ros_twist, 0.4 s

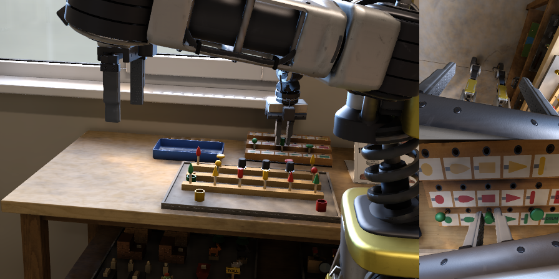R 166 -693 61, 2 -9 -100, -97 -24 0, 19. L 399 64 314, 0 0 -100, 0 -100 0, 110. Base. Camera 148 847 502, 14 -95 -28, -99 -16 4

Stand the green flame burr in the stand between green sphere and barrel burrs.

right_twist: {linear: {x: 0.024, y: 0.036, z: 0.083}, angular: {x: 0.02, y: 0.00, z: 0.09}}
right_gripper: {position: 0.019}
left_twist: {linear: {x: 0.000, y: 0.000, z: 0.000}, angular: {x: 0.00, y: 0.00, z: 0.00}}
left_gripper: {position: 0.110}
cmd_vel: {linear: {x: 0.000, y: 0.000}, angular: {z: 0.000}}
